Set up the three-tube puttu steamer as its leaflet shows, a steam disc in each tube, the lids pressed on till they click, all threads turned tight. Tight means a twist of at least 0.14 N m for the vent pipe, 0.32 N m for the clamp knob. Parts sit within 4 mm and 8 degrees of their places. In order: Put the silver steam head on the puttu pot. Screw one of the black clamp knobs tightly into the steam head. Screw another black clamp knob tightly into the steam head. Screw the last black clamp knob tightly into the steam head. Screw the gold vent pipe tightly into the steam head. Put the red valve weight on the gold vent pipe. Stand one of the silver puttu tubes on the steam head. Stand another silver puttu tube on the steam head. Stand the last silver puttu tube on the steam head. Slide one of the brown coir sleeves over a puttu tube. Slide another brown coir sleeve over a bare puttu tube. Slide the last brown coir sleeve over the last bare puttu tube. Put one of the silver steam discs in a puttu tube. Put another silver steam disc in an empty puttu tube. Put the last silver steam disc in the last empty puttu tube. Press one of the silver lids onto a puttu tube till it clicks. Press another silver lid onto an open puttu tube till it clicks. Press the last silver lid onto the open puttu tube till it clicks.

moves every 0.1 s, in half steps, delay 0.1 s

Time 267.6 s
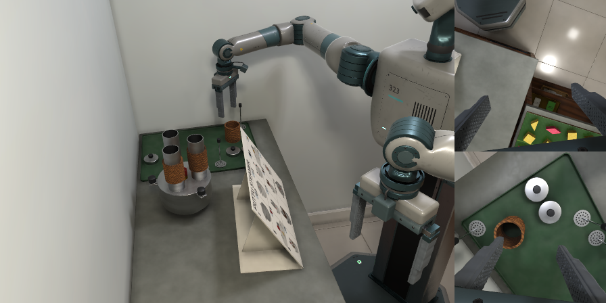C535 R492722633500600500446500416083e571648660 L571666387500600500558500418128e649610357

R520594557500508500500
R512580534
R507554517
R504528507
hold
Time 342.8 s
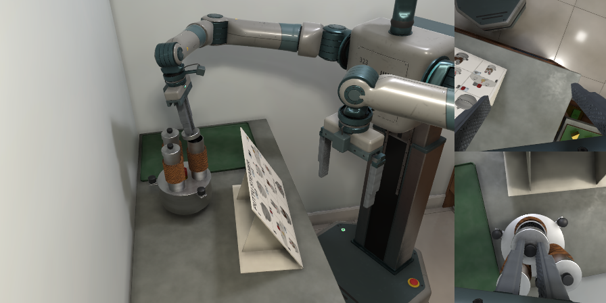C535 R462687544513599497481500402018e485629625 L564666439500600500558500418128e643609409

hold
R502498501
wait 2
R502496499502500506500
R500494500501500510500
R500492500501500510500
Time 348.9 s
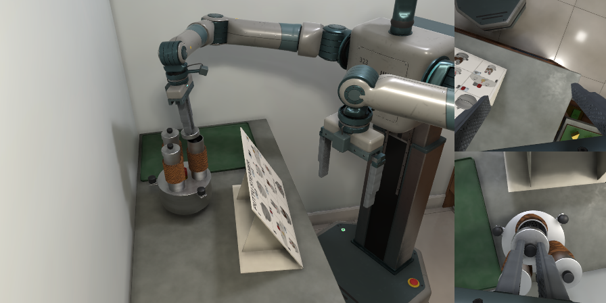C535 R461687545509600497480499402018e485630626 L564666439500600500558500418128e643609409

R515506495
R513506496
R510506499
R510504499
R512502498
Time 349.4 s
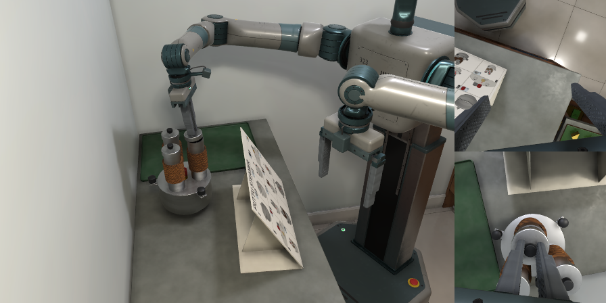C535 R464689544509600498481500402018e485630626 L564666439500600500558500418128e643609409

R512500498
R510502499501500502500
R506504500502500506500
R504506501503500510500
R504506501502498514500
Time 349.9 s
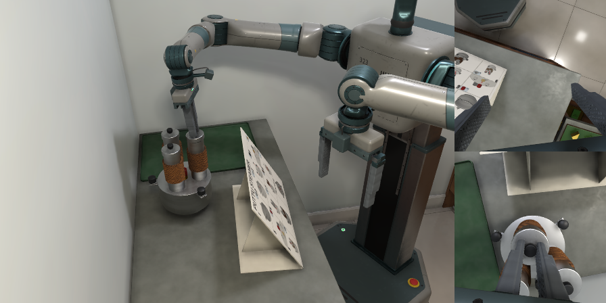C535 R465690543508600498480500402018e485631626 L564666439500600500558500418128e643609409

R504504501503500516500
R504506501503500516500
R502508501504500513500
R501510502503500510500
R501516502
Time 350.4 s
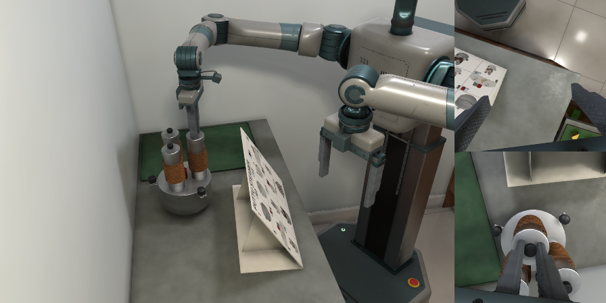C535 R465690543497600500481500402018e485630626 L564666439500600500558500418128e643609409

R501518502
R501522504
R501528504502500499500
R501532504
R501536504
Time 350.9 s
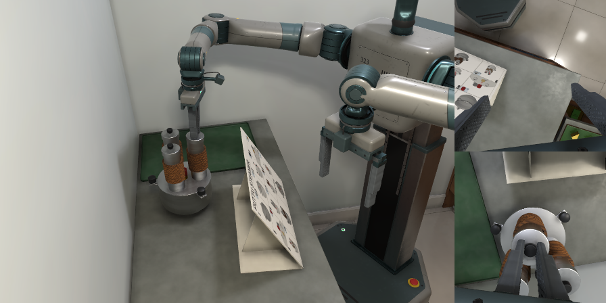C535 R465691543494600500481499402018e485630627 L564666439500600500558500418128e643609409

R499500502501500498500
hold
R499500502
hold
hold
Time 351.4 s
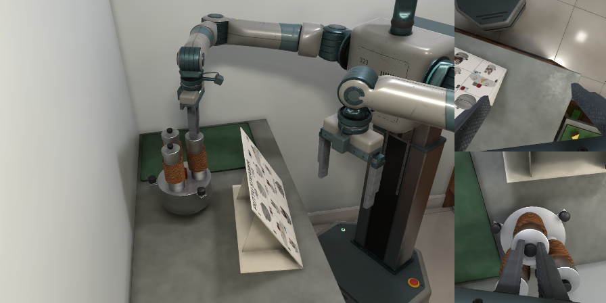C535 R465691543494600500481499402018e485630626 L563667438500600500558500418128e643609409

hold
hold
hold
hold
R503492503501500498500
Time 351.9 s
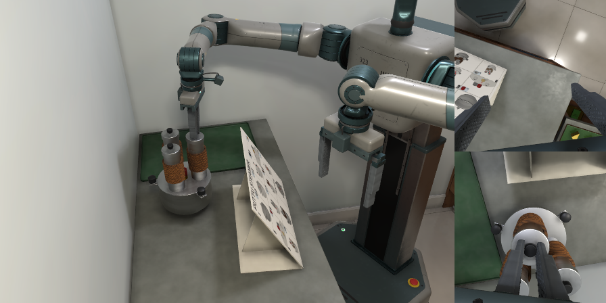C535 R465691543495600500481499402018e485630627 L564666439500600500558500418128e643609409

R505484503
R502476501501500496500
R501472502500500492500
R495476504497500482500
R487480504494500475500
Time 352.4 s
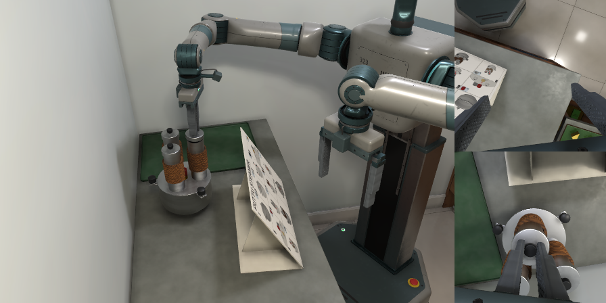C535 R465688543498600501481500402018e485629626 L564666439500600500558500418128e643609409

R479488506495500476500
R475494508
R481498506
hold
hold
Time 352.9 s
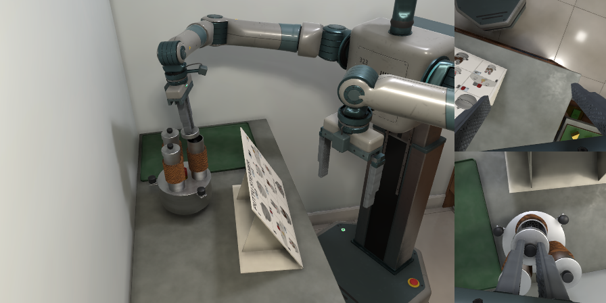C535 R461686545510600498481500402018e485630625 L564666439500600500558500418128e643609409

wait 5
R502496499
hold
hold
hold
hold
R506502500
R510504499
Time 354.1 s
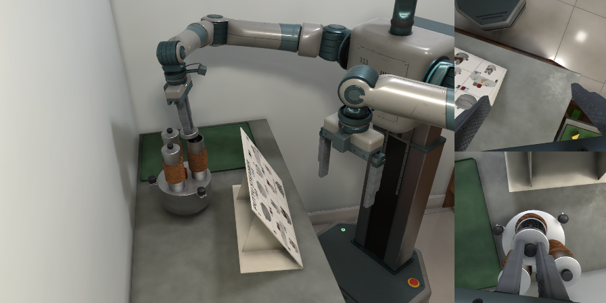C535 R461686544509600498481500402018e485630625 L564666439500600500558500418128e643609409

R515506500
R515506500501500502500
R516508499
R514508498
R512508498
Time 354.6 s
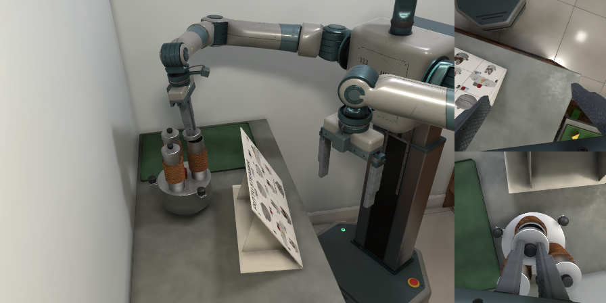C535 R463688544509600499481500402018e485630625 L564666439500600500558500418128e643609409

R508506500
R510504499
R513502500
R513502500
R508502500501500502500
